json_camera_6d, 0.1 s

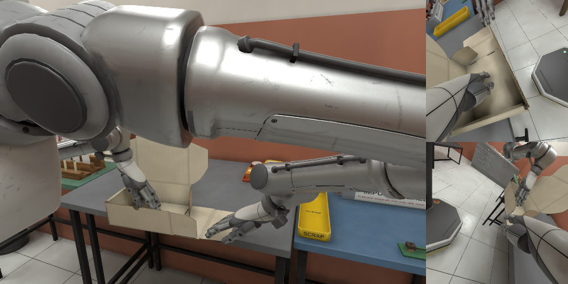R 83 275 636, 5 96 27, -84 -10 54, 40, tips 30 105 101, 29 155 104, 5 166 110, -19 157 105. L -293 199 846, -44 85 29, -90 -44 -8, 39, tips 30 -104 101, 29 -154 105, 4 -166 111, -19 -156 105. Base. Camera 1265, -2 -96 -28
{"right": {"position": [0.083, 0.275, 0.636], "rotation": [-0.545, 0.251, -0.800, -0.837, -0.105, 0.537], "gripper": 0.040, "thumb": [0.030, 0.105, 0.101], "index": [0.029, 0.155, 0.104], "middle": [0.005, 0.166, 0.110], "ring": [-0.019, 0.157, 0.105]}, "left": {"position": [-0.293, 0.199, 0.846], "rotation": [-0.060, 0.289, -0.955, -0.896, -0.437, -0.076], "gripper": 0.039, "thumb": [0.030, -0.104, 0.101], "index": [0.029, -0.154, 0.105], "middle": [0.004, -0.166, 0.111], "ring": [-0.019, -0.156, 0.105]}, "base": [0.000, 0.000, 0.000]}

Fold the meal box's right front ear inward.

{"right": {"position": [0.052, 0.287, 0.606], "rotation": [-0.521, 0.248, -0.816, -0.850, -0.065, 0.523], "gripper": 0.040, "thumb": [0.030, 0.105, 0.101], "index": [0.029, 0.156, 0.104], "middle": [0.005, 0.165, 0.110], "ring": [-0.019, 0.157, 0.105]}, "left": {"position": [-0.294, 0.205, 0.847], "rotation": [-0.065, 0.277, -0.959, -0.872, -0.482, -0.081], "gripper": 0.038, "thumb": [0.031, -0.104, 0.101], "index": [0.029, -0.155, 0.105], "middle": [0.005, -0.167, 0.108], "ring": [-0.019, -0.156, 0.105]}, "base": [0.000, 0.000, 0.000]}
